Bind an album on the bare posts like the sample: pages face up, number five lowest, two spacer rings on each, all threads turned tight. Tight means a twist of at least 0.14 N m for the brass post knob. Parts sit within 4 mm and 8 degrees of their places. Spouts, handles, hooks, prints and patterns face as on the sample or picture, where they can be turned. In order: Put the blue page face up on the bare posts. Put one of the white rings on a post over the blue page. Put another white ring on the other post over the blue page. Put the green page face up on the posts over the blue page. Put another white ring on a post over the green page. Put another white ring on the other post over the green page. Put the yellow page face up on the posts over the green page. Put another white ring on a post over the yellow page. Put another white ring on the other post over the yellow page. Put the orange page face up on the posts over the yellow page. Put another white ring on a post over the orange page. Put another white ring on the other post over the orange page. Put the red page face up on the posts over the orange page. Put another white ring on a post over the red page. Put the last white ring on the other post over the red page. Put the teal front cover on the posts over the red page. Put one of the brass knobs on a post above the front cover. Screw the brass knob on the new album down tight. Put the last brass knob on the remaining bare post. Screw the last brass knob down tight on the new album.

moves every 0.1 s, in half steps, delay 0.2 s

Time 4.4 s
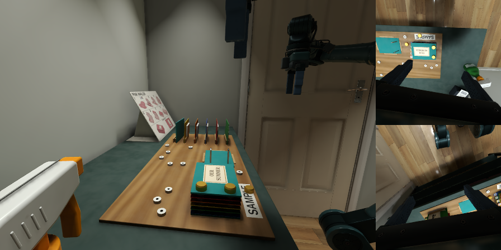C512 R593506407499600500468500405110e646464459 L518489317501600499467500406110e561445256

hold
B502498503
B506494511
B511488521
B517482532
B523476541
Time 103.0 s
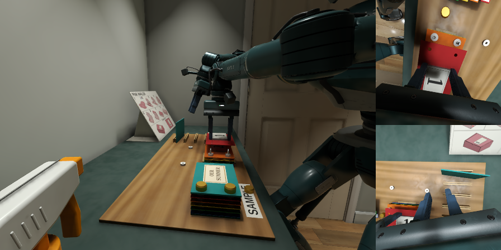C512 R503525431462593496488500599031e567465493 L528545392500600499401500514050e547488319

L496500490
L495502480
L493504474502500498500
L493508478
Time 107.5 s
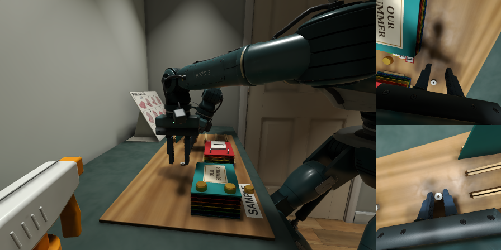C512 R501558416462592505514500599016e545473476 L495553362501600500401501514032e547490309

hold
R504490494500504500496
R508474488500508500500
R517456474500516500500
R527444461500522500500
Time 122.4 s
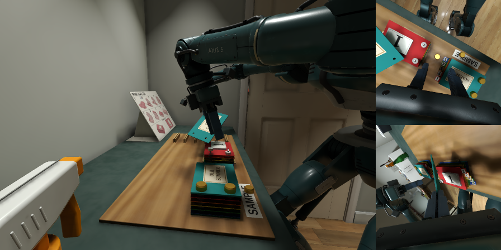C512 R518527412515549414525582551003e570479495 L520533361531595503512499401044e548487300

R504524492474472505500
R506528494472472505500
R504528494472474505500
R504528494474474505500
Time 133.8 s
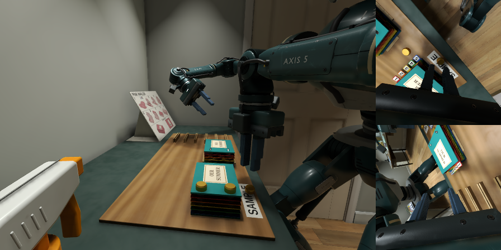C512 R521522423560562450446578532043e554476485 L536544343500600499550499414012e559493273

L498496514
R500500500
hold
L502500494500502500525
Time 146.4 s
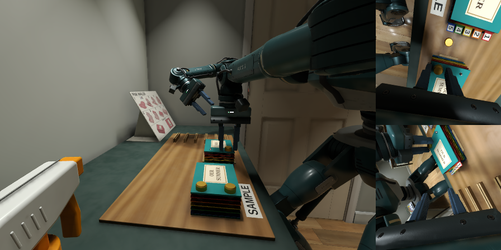C512 R521522423560562450446578532043e554476485 L531548376500600499400500493030e547487303

L500500500500392500500e502508500
L500500500500394500500
L500500500500392500500
L500500500500392500500
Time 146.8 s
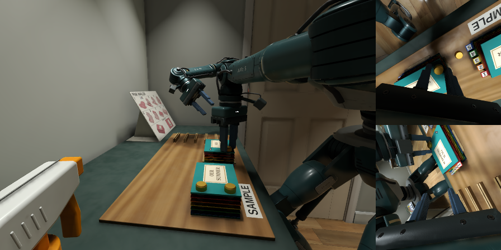C512 R521522423560562450446578532043e554476485 L531548376500600499435500424030e548490303

L500500500500394500500e502510498
L500500500500394500500
L500500500500392500500
L500500500500392500500
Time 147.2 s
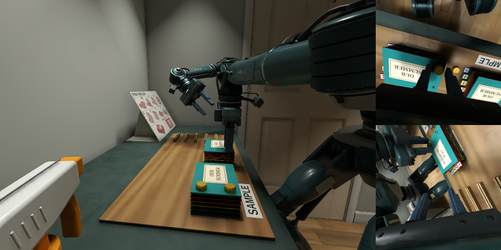C512 R521522423560562450446578532043e554476485 L531548376500600499507499400030e548493303

L500500500500392500500e504514500
L500500500500392500500
L500500500500392500500
L500500500500392500500e504514500
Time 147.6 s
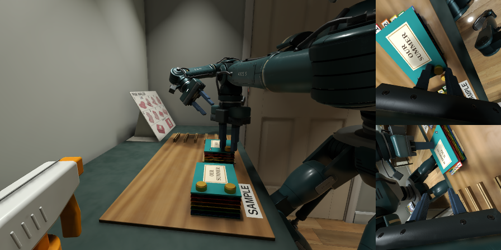C512 R521522423560562450446578532043e554476485 L531548376501600499576499435030e549496304

L500500500500400500500
L500500500500438500500
L500500500500476500500
hold
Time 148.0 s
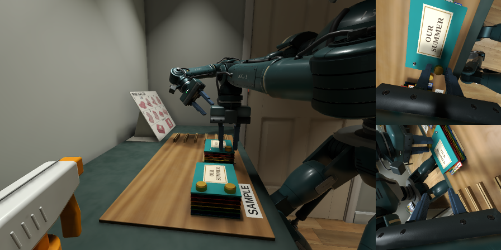C512 R521522423560562450446578532043e554476485 L532548376501600500600499495030e550499304

L500500500500500500484
hold
hold
hold
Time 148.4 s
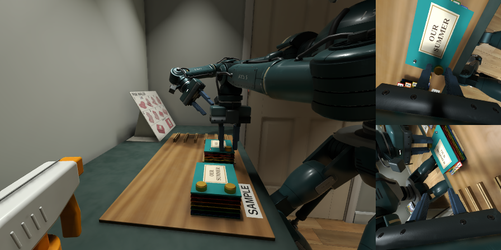C512 R521522423560562450446578532043e554476485 L532548376501600499600499498021e550499304

L498500500500508502500
L498500500500544502500
L498500500500584500494
L498500500500606500500
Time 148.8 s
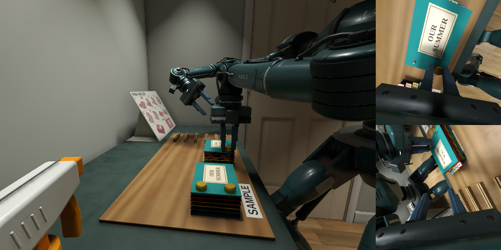C512 R521522423560562450446578532043e554476485 L532548376500600499599499485020e550499304

L500500500500610500500e494478496
L498500500500610500500
L498500500500608500500
L498502500500608502500
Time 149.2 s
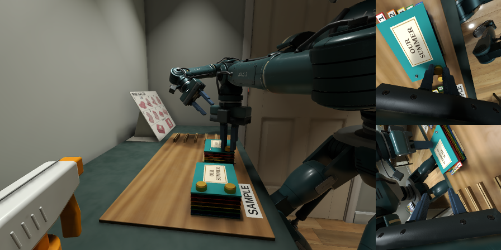C512 R521522423560562450446578532043e554476485 L532548376501600499559499420020e549495303

L498502500500608502500
L498500500500610500500e496480498
L498500502500608500500
L498500502500608500500
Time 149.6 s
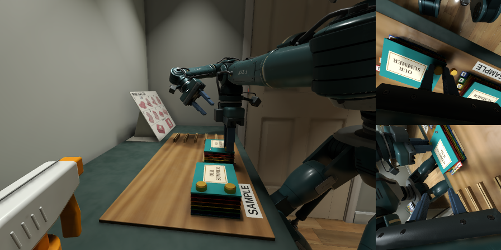C512 R521522423560562450446578532043e554476485 L532548376501600499485499401020e548492303

L498502502500610500500
L498502502500610500500e498484498
L498500502502608500500
L498500502502608500500
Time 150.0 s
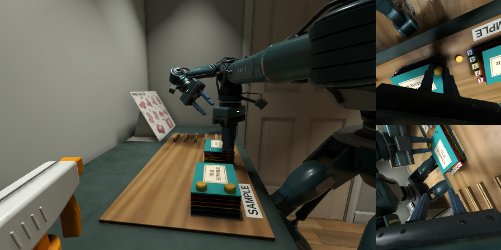C512 R521522423560562450446578532043e554476485 L532548376501600499418500442020e548489303

L500502502502608502500
L500502502502610502500
L500500502500610500500e498488500
L500500502500608500500
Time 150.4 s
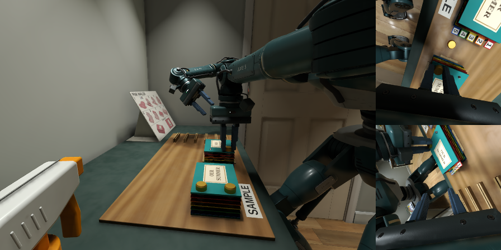C512 R521522423560562450446578532043e554476485 L532548376500600500402501517020e547487303

L500500502500608500500
L500500502500610500500e498486502
L500500502500610500500
L500500502500608500500
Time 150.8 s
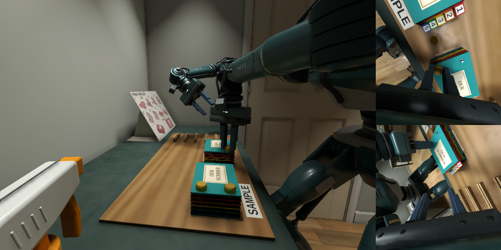C512 R521522423560562450446578532043e554476485 L531548376501600499444501583020e547485303

L500500502500608500500
L500500502500608500500
L500502500500610500500e500492498
L500502500500610500500
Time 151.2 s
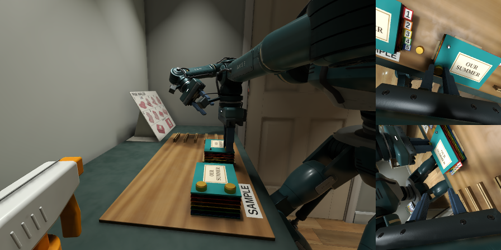C512 R521522423560562450446578532043e554476485 L531548376501600499519501598020e547484303

L500500500500610500500
L500502500500608500500
L500502500500600500500
L500500500500564500500e500492498
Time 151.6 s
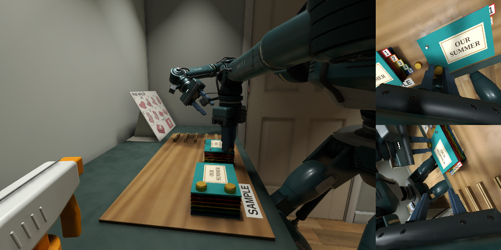C512 R521522423560562450446578532043e554476485 L531548376500600499584500555019e547482304

L500500500500524500500
hold
hold
L500500500500500500511
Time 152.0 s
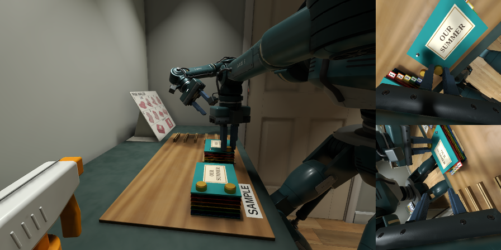C512 R521522423560562450446578532043e554475485 L532548376500600499596500529019e547481304

hold
hold
hold
L500500500500492500500
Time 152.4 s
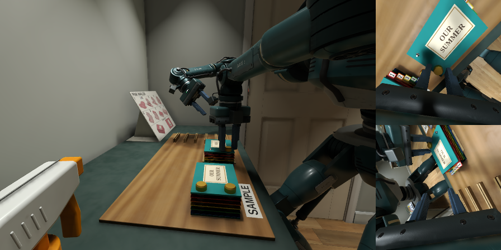C512 R521522423560562450446578532043e554475485 L532548376500600499596500529030e547481304

L500500500500456500500
L500500500500416500500
L500500500500396500500e500504498
L500500500500392500500
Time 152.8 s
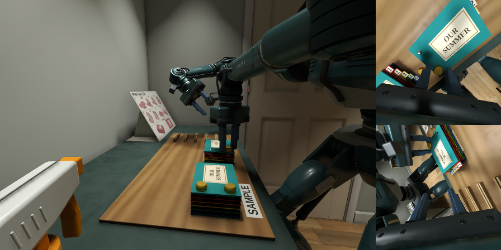C512 R521522423560562450446578532043e554475485 L532548376500600499582500557030e547482304

L500500500500392500500
L500500500500392500500e500502500
L500500500500390500500
L498500500500392500500
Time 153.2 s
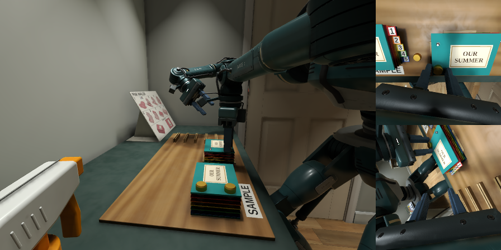C512 R521522423560562450446578532043e554476485 L532548376501600499517501598030e547483303

L500500500500392500500
L500500500500392500500
L500500500500390500500e500502502
L500500500500390500500
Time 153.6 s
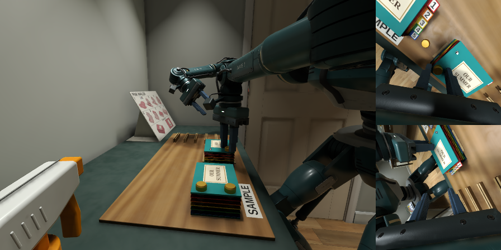C512 R521522423560562450446578532043e554476485 L531548376500600500442501581030e547485303

L500500500500392500500
L500500500500392500500
L500500500500392500500
L500500500500390500500e502510498
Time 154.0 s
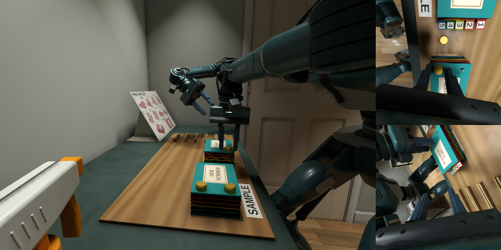C512 R521522423560562450446578532043e554476485 L531548376500600499401500516030e547487303

L500500498500390500500
L500498500500392500500
L500500500500392500500e502510500
L500502500500392500500
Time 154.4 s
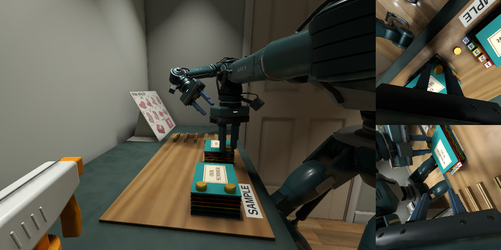C512 R521522423560562450446578532043e554476485 L531548376500600499420500440030e548489303

L500500500500392500500e502508500
L500500500500390500500
L500500500500390500500
L500500500502392500500
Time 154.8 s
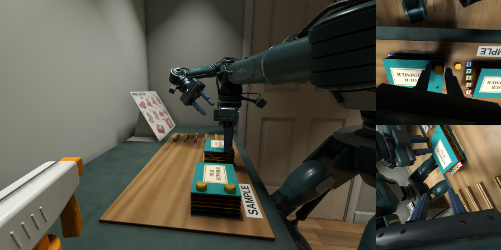C512 R521522423560562450446578532043e554476485 L531548376500600499487499401030e548491303

L500498500502392500500e502510498
L500500500500392500500
L500500500500390500500
L500500500500392500500
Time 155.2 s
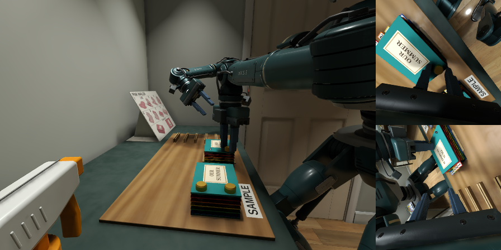C512 R521522423560562450446578532043e554476485 L531548376500600499561499421030e549494303

L500500500500392500500e504516502
L500500500500398500500
L500500500500434500500
hold
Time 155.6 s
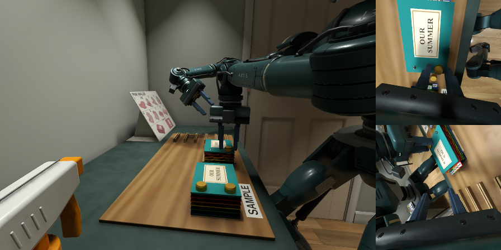C512 R521522423560562450446578532043e554476485 L531548376500600499599500486030e550498304

L500500500500496500500
L500500500500500500480
hold
hold
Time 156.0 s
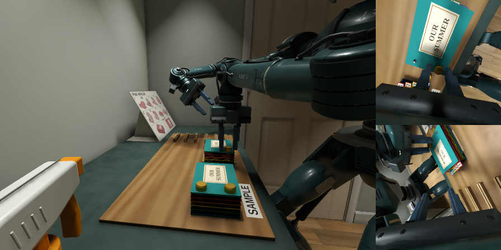C512 R521522423560562450446578532043e554476485 L532548376500600500600500498025e550499304

hold
L498500500500508500500
L498500500500546500500
L500500500500588500500
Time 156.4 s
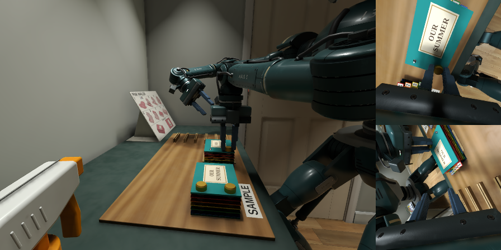C512 R521522423560562450446578532043e554476485 L532548376501600500600499495020e550499304

L500500500500610500500e494476496
L500500500500614500500
L498500500500614500500
L498500500500614500500
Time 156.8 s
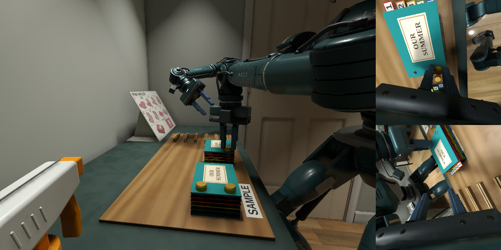C512 R521522423560562450446578532043e554476485 L532548376501600499572499431020e549495303

L498500500500614500500e496482498
L500500500500614500500
L500502500500614502500
L500500500500614500500
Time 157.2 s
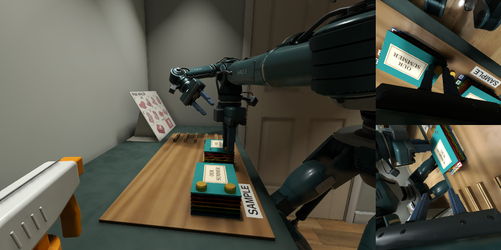C512 R521522423560562450446578532043e554476485 L532548376501600499497499400020e548492303

L498500502500614500500e496482502
L500500502500614500500
L498500502500614500500
L500500502502614500500
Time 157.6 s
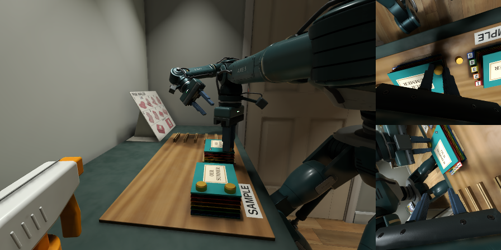C512 R521522423560562450446578532043e554476485 L532548376501600499424500435020e548489303

L500500500502614500500e498486498
L500502500500614500500
L500500502500614500500
L500500502500616500500
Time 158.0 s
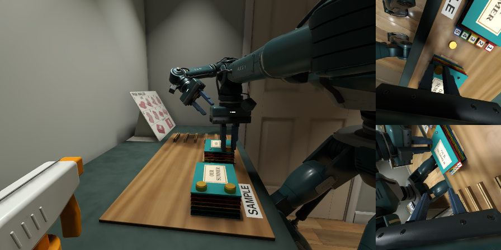C512 R521522423560562450446578532043e554476485 L532548376501600499401501512020e547486303

L500500502500616500500
L500500502500614500500e498486502
L500500502500614500500
L500502502500614500500
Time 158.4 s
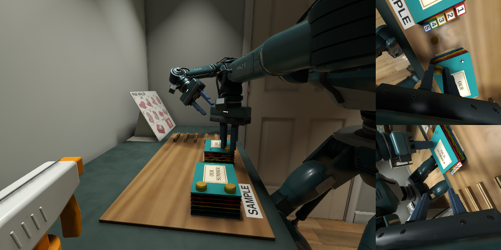C512 R521522423560562450446578532043e554476485 L532548376500600499443501582020e547485303

L500502500502614500500
L500502500500614500500
L500502502500614500500e498488504
L500502502500614500500
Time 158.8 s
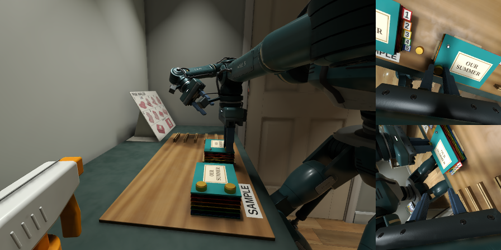C512 R521522423560562450446578532043e554476485 L532548376500600499522501598020e547484303

L500502502500614500500
L500502500500608500500
L500502500500578500500
L500502500500544500500
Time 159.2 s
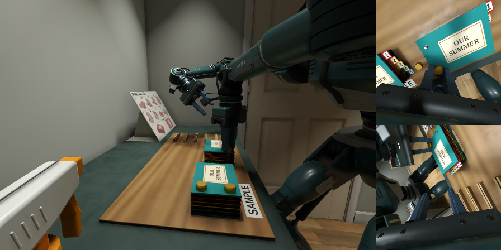C512 R521522423560562450446578532043e554476485 L532548376500600499586500551020e547482304

L500502500500522500500
L500502500500512500500
L500502500500506500500
hold
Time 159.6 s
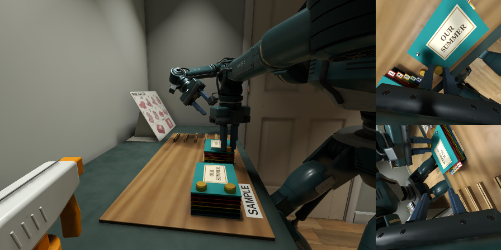C512 R521522423560562450446578532043e554476485 L532548376500600499595500530020e547482303

hold
L500502500500498500510
hold
hold
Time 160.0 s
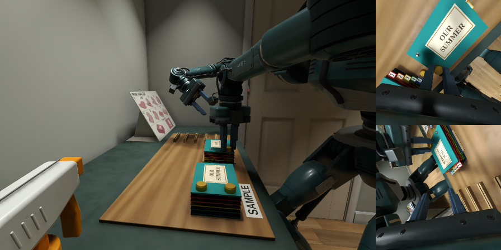C512 R521522423560562450446578532043e554476485 L532548376500600499596500529023e547482303

hold
L500498500500492500500
L500498500500456500500e500496500
L500500500500416500500
